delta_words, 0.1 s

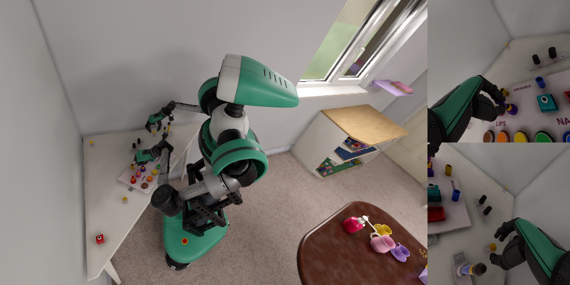R -197 959 982, -2 100 -2, -94 -3 -33, 35, tips 15 22 124, 24 72 125, 6 71 125, -10 40 66, -21 39 60. L -196 933 680, -9 100 1, 100 9 -1, 4, tips 15 -36 124, 24 -54 126, 6 -57 126, -10 -41 60, -22 -41 55. Base. Camera 1019, 16 70 70, 97 -23 0

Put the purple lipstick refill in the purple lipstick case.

R right 0 close 1t500500500i500500500m500500500r500500500l500500499 L right 1 down 4 tipleft 1 close 4t500495499i499504499m500503499r500500500l501501501 B500500500
